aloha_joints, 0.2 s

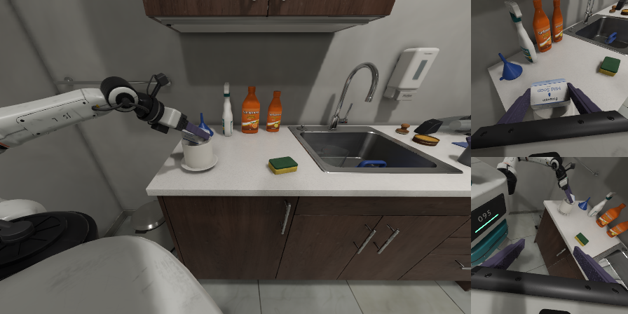R joints 92 37 -42 102 -59 90 -30, 374 -37 268, -5 76 -65, 95 24 21, 128. L joints 75 119 -60 121 -90 52 20, 412 552 136, 77 15 -62, 19 -98 0, 90. Torso joints 277. Camera 133 64 359, 60 61 -52, 71 -70 0
[1.317, 2.083, -1.045, 2.112, -1.578, 0.902, 0.344, 0.70, 1.599, 0.645, -0.733, 1.773, -1.027, 1.571, -0.530, 1.00, 0.277]

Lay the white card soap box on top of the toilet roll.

[1.315, 2.085, -1.050, 2.114, -1.580, 0.899, 0.345, 0.62, 1.599, 0.645, -0.733, 1.774, -1.028, 1.571, -0.530, 1.00, 0.277]
